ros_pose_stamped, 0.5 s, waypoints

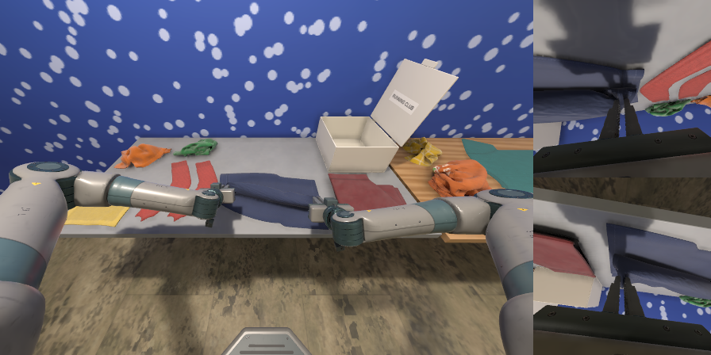R 587 -199 86, 82 0 -57, -1 100 0, 10. L 681 183 60, 82 0 -57, 0 100 0, 11. Base. Head 0 43. Camera 138 0 631, 73 0 -68, 0 -100 0
right_pose: {position: {x: 0.5871, y: -0.1994, z: 0.0855}, orientation: {x: -0.002, y: 0.887, z: 0.001, w: 0.461}}
right_gripper: {position: 0.0095}
left_pose: {position: {x: 0.6808, y: 0.1830, z: 0.0596}, orientation: {x: -0.002, y: 0.887, z: 0.001, w: 0.462}}
left_gripper: {position: 0.0108}
base: {forward: 0.0000, left: 0.0000, turn_left: 0.000}
head: {pan: 0.001, tilt: 0.749}

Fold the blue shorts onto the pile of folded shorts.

right_pose: {position: {x: 0.5869, y: -0.1995, z: 0.0856}, orientation: {x: -0.003, y: 0.887, z: 0.001, w: 0.461}}
right_gripper: {position: 0.0053}
left_pose: {position: {x: 0.6809, y: 0.1830, z: 0.0602}, orientation: {x: -0.002, y: 0.887, z: 0.001, w: 0.462}}
left_gripper: {position: 0.0060}
base: {forward: 0.0002, left: 0.0000, turn_left: 0.000}
head: {pan: -0.002, tilt: 0.750}
